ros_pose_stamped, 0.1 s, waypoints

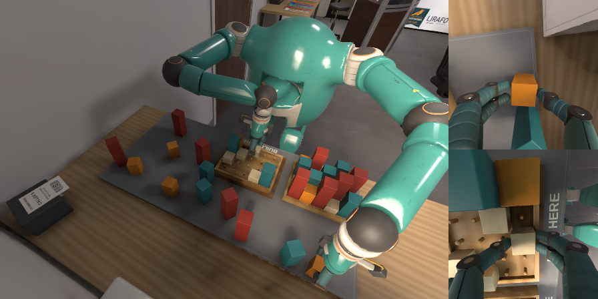R 345 2 818, -2 0 -100, -100 -5 2, 37, tips 0 -27 145, 12 27 146, -12 27 146. L 651 308 828, -1 0 -100, 99 -11 -1, 42, tips 0 30 145, 12 -29 147, -12 -29 146. Base. Camera 900 151 1406, -61 -31 -73, -48 88 2
right_pose: {position: {x: 0.3454, y: 0.0018, z: 0.8180}, orientation: {x: 0.725, y: -0.688, z: -0.006, w: 0.005}}
right_gripper: {position: 0.0370}
right_thumb: {thumb_x: 0.0000, thumb_y: -0.0272, thumb_z: 0.1454}
right_index: {index_x: 0.0115, index_y: 0.0268, index_z: 0.1464}
right_middle: {middle_x: -0.0115, middle_y: 0.0270, middle_z: 0.1464}
left_pose: {position: {x: 0.6506, y: 0.3084, z: 0.8282}, orientation: {x: -0.745, y: -0.667, z: 0.003, w: 0.005}}
left_gripper: {position: 0.0418}
left_thumb: {thumb_x: 0.0000, thumb_y: 0.0300, thumb_z: 0.1453}
left_index: {index_x: 0.0115, index_y: -0.0290, index_z: 0.1467}
left_middle: {middle_x: -0.0115, middle_y: -0.0288, middle_z: 0.1464}
base: {forward: 0.0000, left: 0.0000, turn_left: 0.000}

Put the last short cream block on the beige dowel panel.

right_pose: {position: {x: 0.3475, y: -0.0011, z: 0.8429}, orientation: {x: 0.725, y: -0.688, z: -0.008, w: 0.002}}
right_gripper: {position: 0.0475}
right_thumb: {thumb_x: 0.0000, thumb_y: -0.0342, thumb_z: 0.1453}
right_index: {index_x: 0.0115, index_y: 0.0329, index_z: 0.1464}
right_middle: {middle_x: -0.0115, middle_y: 0.0331, middle_z: 0.1464}
left_pose: {position: {x: 0.6507, y: 0.3086, z: 0.8281}, orientation: {x: -0.745, y: -0.667, z: 0.002, w: 0.004}}
left_gripper: {position: 0.0331}
left_thumb: {thumb_x: 0.0000, thumb_y: 0.0251, thumb_z: 0.1452}
left_index: {index_x: 0.0115, index_y: -0.0240, index_z: 0.1467}
left_middle: {middle_x: -0.0115, middle_y: -0.0244, middle_z: 0.1463}
